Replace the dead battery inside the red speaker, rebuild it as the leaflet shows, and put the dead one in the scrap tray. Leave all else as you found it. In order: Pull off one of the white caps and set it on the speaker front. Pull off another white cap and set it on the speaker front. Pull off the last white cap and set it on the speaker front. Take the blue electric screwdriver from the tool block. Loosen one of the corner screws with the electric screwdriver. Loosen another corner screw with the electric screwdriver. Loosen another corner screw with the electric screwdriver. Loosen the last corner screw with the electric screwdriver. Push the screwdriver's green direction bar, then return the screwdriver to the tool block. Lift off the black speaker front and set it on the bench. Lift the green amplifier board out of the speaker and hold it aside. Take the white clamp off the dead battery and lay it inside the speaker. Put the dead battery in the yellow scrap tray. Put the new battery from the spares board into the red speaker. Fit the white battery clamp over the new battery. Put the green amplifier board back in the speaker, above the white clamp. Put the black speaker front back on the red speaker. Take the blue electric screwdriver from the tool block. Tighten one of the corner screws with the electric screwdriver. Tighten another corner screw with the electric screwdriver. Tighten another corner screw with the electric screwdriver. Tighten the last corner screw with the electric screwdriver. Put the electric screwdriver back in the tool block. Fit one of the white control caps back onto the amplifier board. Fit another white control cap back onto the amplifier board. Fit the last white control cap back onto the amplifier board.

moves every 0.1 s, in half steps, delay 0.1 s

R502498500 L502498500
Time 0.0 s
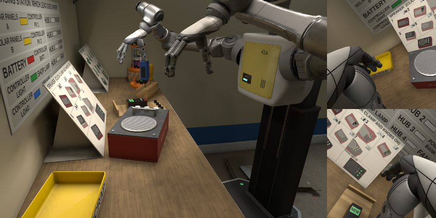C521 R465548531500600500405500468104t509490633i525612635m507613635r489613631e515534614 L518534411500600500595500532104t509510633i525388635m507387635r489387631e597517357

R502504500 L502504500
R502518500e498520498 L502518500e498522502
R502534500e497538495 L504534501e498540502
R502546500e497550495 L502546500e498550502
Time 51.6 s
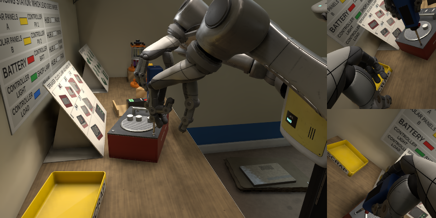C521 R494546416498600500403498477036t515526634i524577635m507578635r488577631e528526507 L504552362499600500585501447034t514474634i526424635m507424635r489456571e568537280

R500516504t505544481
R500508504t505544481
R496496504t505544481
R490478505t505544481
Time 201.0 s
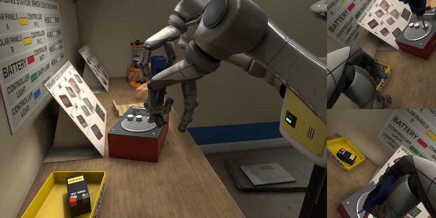C521 R495541421501600500403500476036t514523634i524575635m507575635r489575631e531520512 L503552362500600500585500447033t515474634i526424635m507424635r489456571e568538280

R495518460t504544483
R499516484t504544483
Rt504544483
R504500504500500502500t504544483
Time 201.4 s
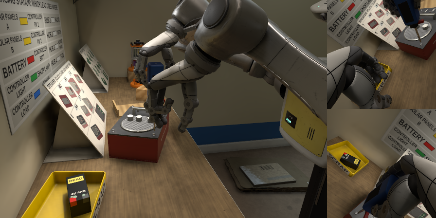C521 R494544415500600499403500477036t514523634i524575635m507575635r489575631e529522507 L503552362500600500585500447033t515474634i526424635m507424635r489456571e568538280

Rt504544483
R502496502t504544483
R500496504498500500500t504544483
R498500506494500500500t504544483
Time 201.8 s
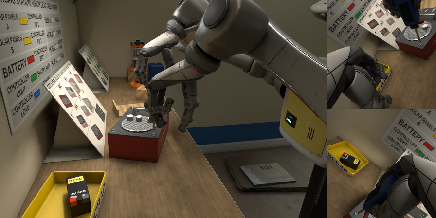C521 R494544416500600499403500477036t514523634i524575635m507575635r489575631e529522507 L504552362500600500585500447033t515474634i526424635m507424635r489456571e568538280

R499504508t504544483
R502508506t504544483
R502514502t504544483
R502516502t504544483
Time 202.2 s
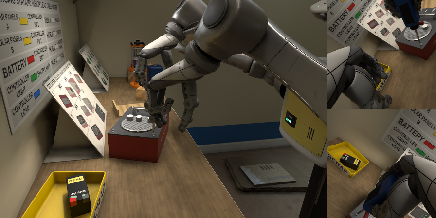C521 R493546416499600497403499477036t514523634i524575635m507575635r489575631e529524509 L504552362500600500585500447033t515474634i526424635m507424635r489456571e568538280

R502518502500502498500t504544483
R500520504t504544483
R498522504t504544483
Rt505545482r499496500
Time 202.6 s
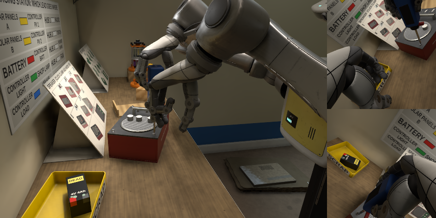C521 R494546416500600497402499478036t514523634i524575635m507575635r489575630e529524509 L504552362500600500585500447033t515474634i526424635m507424635r489456571e568538280

Rt505545482
Rt505545482r500495499
Rt505545482r500494499
Rt505545482
